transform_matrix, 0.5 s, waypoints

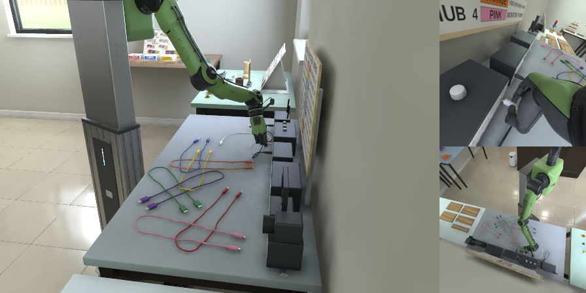R 322 -521 34, 21 -17 -96, -84 -53 -9, 0, tips 19 35 106, 19 56 108, 7 46 63, -10 43 55. Base. Camera -927 -1232 663, 72 56 -41, 61 -79 0
matrix: 0.498 -0.841 0.212 0.322 -0.829 -0.533 -0.170 -0.521 0.256 -0.091 -0.962 0.034; gripper: 0.000; thumb: 0.019 0.035 0.106; index: 0.019 0.056 0.108; middle: 0.007 0.046 0.063; ring: -0.010 0.043 0.055
base: 0.000 0.000 0.000

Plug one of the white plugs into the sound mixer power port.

matrix: 0.498 -0.841 0.211 0.325 -0.828 -0.533 -0.171 -0.525 0.257 -0.090 -0.962 0.033; gripper: 0.001; thumb: 0.020 0.048 0.100; index: 0.021 0.043 0.099; middle: 0.007 0.045 0.062; ring: -0.010 0.043 0.056
